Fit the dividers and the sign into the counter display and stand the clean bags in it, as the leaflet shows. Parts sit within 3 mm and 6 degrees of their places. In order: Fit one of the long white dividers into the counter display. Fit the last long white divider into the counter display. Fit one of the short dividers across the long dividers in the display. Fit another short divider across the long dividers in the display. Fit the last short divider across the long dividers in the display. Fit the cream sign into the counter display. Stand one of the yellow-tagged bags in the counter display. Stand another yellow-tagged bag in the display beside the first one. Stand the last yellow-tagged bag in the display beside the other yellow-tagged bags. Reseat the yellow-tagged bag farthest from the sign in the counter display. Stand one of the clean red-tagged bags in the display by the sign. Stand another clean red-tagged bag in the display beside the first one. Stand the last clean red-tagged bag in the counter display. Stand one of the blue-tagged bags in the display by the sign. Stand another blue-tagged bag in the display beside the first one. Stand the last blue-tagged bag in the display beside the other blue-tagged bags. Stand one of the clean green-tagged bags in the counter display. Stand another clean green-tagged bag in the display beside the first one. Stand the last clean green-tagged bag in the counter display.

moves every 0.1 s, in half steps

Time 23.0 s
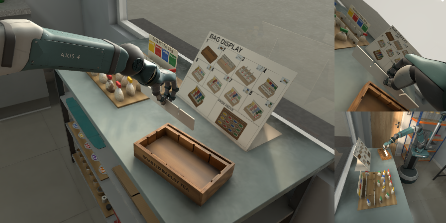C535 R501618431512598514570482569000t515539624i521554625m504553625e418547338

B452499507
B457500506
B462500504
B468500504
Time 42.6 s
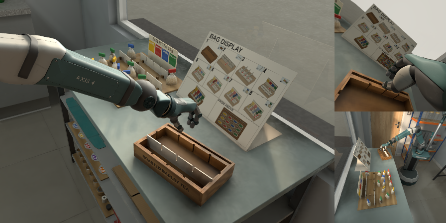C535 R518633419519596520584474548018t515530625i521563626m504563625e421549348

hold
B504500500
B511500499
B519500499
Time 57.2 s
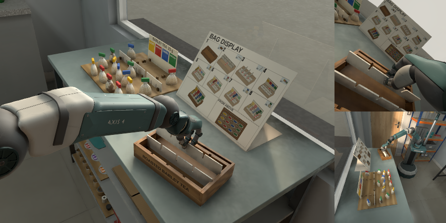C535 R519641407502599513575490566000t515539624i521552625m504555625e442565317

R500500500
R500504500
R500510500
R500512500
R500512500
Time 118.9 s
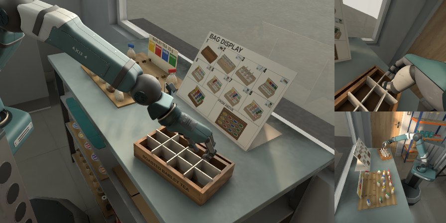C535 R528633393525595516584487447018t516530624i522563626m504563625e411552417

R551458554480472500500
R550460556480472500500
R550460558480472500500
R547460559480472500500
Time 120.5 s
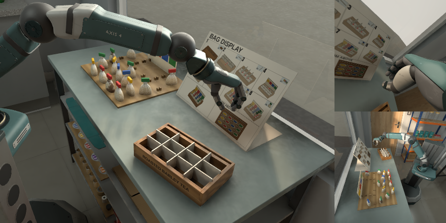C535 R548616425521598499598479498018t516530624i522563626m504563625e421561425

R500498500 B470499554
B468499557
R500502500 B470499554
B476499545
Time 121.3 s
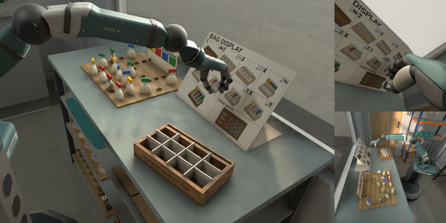C535 R542616446520598503596479517018t516530624i522563626m504563625e418561421

hold
hold
hold
hold
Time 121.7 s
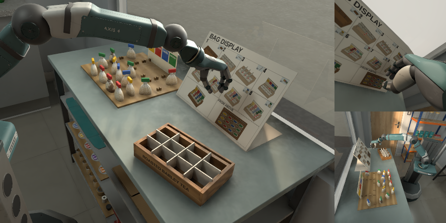C535 R542616447520598503596479518018t516530624i522563626m504563625e418561421

hold
hold
hold
B501500501
B508500509
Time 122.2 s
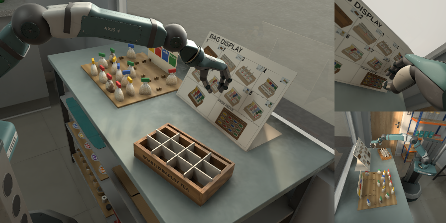C535 R542616448520598503596479518018t516530624i522563626m504563625e418561422

B521500522
R498500506 B535501539
R497500507 B546502553
B554503562
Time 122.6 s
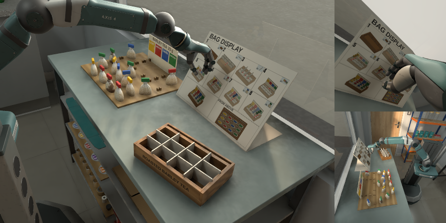C535 R531616485520598506593479529018t516530624i522563626m504563625e412561440

B560504566
R499500502 B562504568
B560504565
R502498496500500500500 B555504559
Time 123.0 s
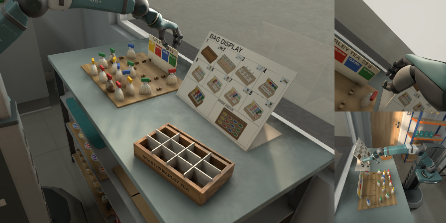C535 R503616542518598509586479547018t516530624i522563626m504563625e396561475

B546503549
B535502536
R502500496 B521501521
R502500496
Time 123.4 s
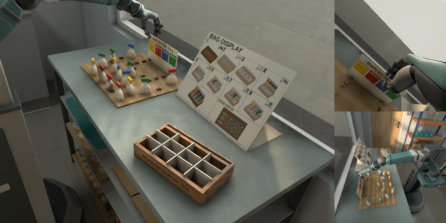C535 R486616568518598511581479555018t516530624i522563626m504563625e383561494

R502500496
hold
hold
hold
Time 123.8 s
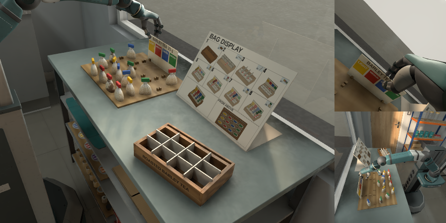C535 R486616567517598511581479555018t516530624i522563626m504563625e382561494

hold
R513502505
R525504513
R543506522500500500500
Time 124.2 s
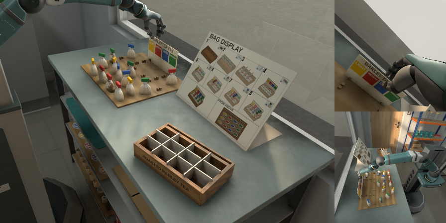C535 R490616569517598511581480555018t516530624i522563626m504563625e385564495

R550504525
R545506521
R531504515
R514502508501500498500
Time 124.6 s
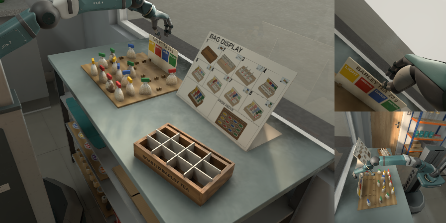C535 R498617573517598510581480554018t516530624i522563626m504563625e393579500

R504500502
hold
hold
R500512500
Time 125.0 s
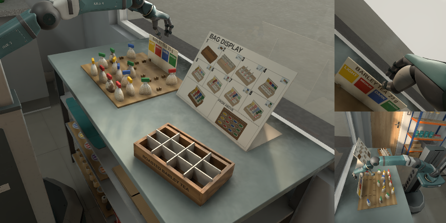C535 R498618573518598511581479554018t516530624i522563626m504563625e394579500

R499526502
R499540502
R499548502
R500542500
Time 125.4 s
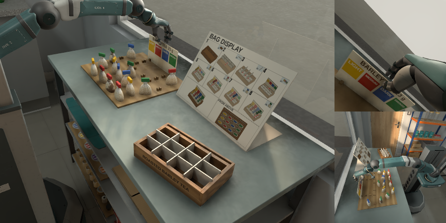C535 R498627573518598511581479555018t516530624i522563626m504563625e394579500

R500530500
R500516500
hold
hold
Rt499504500i500494500m500495500
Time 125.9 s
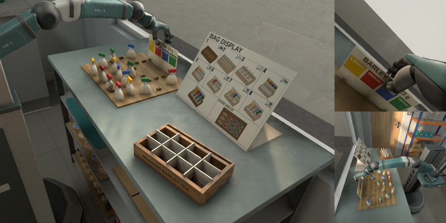C535 R498629573518598511581479555018t516530624i522563626m504563625e394579500

hold
Ri500494499m500495500
Rt500503500i500494499m500495500
Rt500503500i500495500m500495500
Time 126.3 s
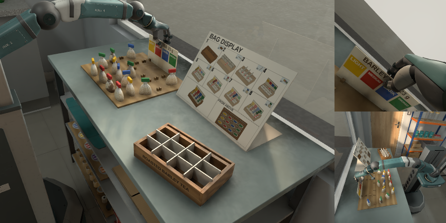C535 R498629573518598511581479555007t515534624i522556625m504557625e394579500

Rt500503500m500495500
Rt500503500i500496500m500495500
Rt500504500
Rt500502499i499498499m500500499
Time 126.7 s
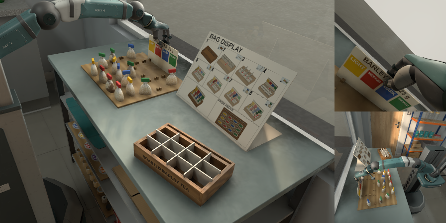C535 R498629573518598511581479555001t515537625i522552626m504552626e394579500

Rt501506498i499496498m500499498
Rt501507497
Rt501507498i500495498m500497499
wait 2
R500480500
R500460500
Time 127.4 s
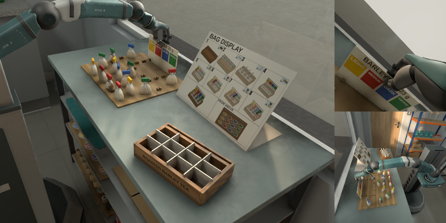C535 R499628573518598511581479555000t515538624i522552625m504552625e394579500

R498444499
R496436498
R482424501500498500500
R461422505500496500500
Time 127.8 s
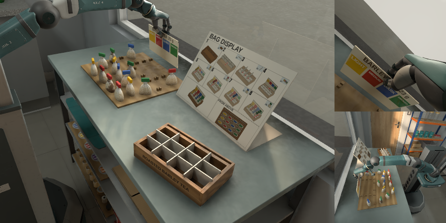C535 R497615573518598511581479555000t515537624i522552625m504552625e393577500

R431440510500494500500
R407464509501490498500
R396476506499488497500
R392476505498488499500
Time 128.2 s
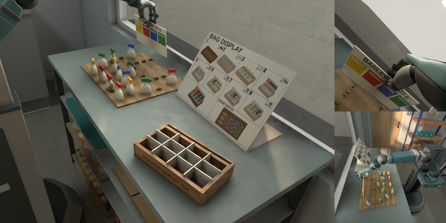C535 R479605575519597512577478560000t515537624i522552625m504552625e379559495

R394476504500488500500
R395476502500490500500
R395476497500488500500
R394476495498488499500
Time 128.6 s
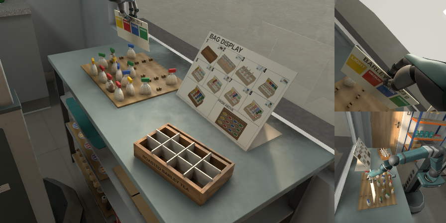C535 R457600575519597514571476566000t515537624i522552625m504552625e363545488

R394476490498488499500
R397480487500488500500
R408502488500490500500
R424528490499490502500
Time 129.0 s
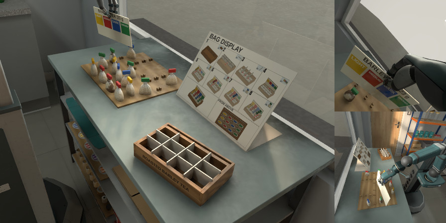C535 R438597572519597516565475571000t515537624i522551625m504552625e349538478

R455542494
R483540499
R497526501
hold
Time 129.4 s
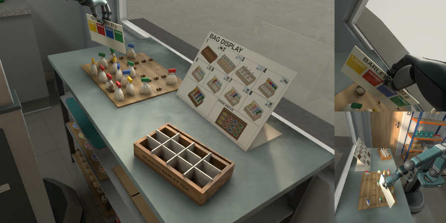C535 R430605571518597516563476574000t515537624i522551625m504552625e347537477

hold
hold
hold
Rt500507498i499497499 B497500500
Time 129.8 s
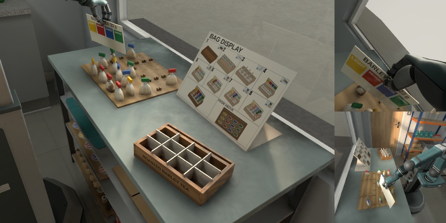C535 R430605571518597516563476574000t515537624i522551625m504552625e347537477

B491500500
B484500501
B478500504
B472500506
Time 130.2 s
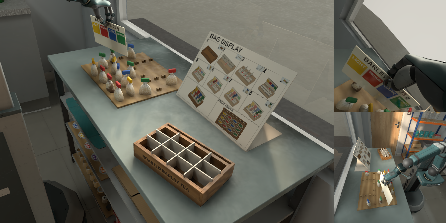C535 R435605565518597515565476573000t515538624i521552625m504552625e351537471

B466499507
B460499507
B455499506
B450499505
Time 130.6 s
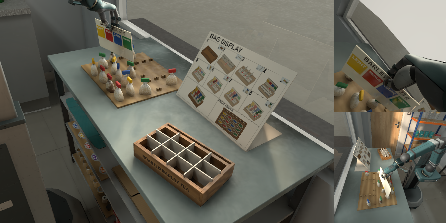C535 R444605551518597515564476573000t515538624i521552625m504552625e360537457

B445498504
B441498503
B437498500
B434499499
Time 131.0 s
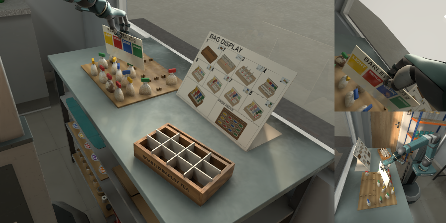C535 R456605530518597515564476573000t515538624i521552625m504552625e373537436

B431499498
B429499498
B427499497
B427499496
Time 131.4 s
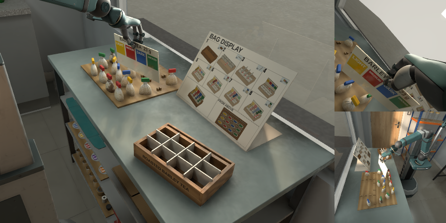C535 R473605504518597515564476573000t515538624i521552625m504552625e390537411

B426499496
B426499495
B427500495
B428500495
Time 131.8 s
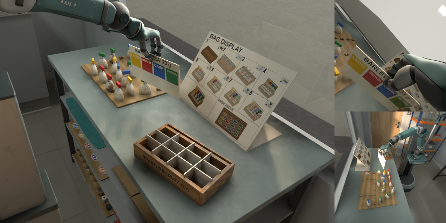C535 R492605477518597515565476572000t515538624i521552625m504552625e407537384

B430500497
B433500498
B436500498
R499500502 B439500498
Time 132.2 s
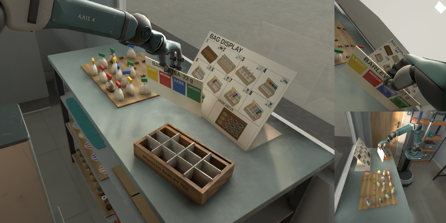C535 R508605452519597515565476572000t515538624i521552625m504552625e423537359

B443500498
B448500498
B452500499
B457500499
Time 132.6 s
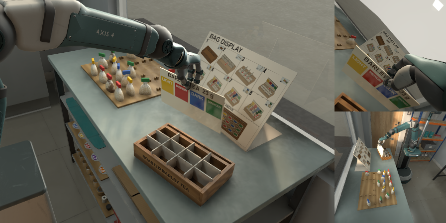C535 R521605432519597515566476572000t515538624i521552625m504552625e435537340

B463500499
Rt499507498i500496499 B470500499
B476500499
B482500499
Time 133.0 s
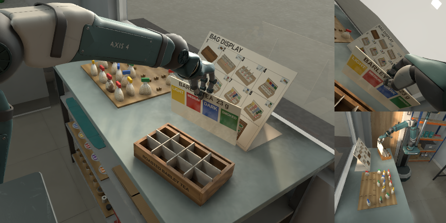C535 R528605420519597515566476571000t514538624i521552625m504552625e442537328

B488500500
B494500500
hold
hold
